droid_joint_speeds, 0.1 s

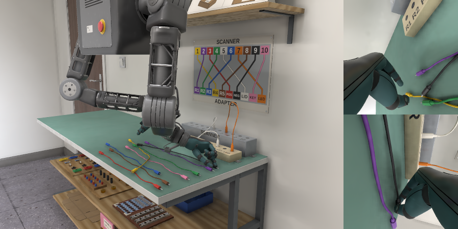R joints -14 10 -45 88 -66 -87 44, 296 -202 11, -3 -82 -57, 100 -4 1, 0, tips 15 38 124, 15 60 127, 7 43 73, -10 40 65. L joints -24 13 -41 111 -56 -103 53, 221 213 73, -31 57 -76, -88 -47 0, 12, tips 15 -28 124, 15 -66 126, 6 -43 74, -10 -40 66. Torso joints 526. Base. Camera -510 -971 444, 60 77 -20, 79 -61 0

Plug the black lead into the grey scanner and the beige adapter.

[-0.12, 0.09, 0.03, 0.41, 0.08, 0.00, -0.11, 1.00, 0.001, 0.014, -0.003, 0.003, -0.016, -0.008, 0.000, 0.001, -0.013, 0.000, 0.001, -0.013, 0.02, -0.01, 0.00, -0.01, 0.00, 0.00, 0.00, 0.88, 0.000, 0.000, 0.000, 0.000, 0.000, 0.000, 0.000, 0.000, 0.000, 0.000, 0.000, 0.000, 0.001, 0.000, 0.000, 0.00]
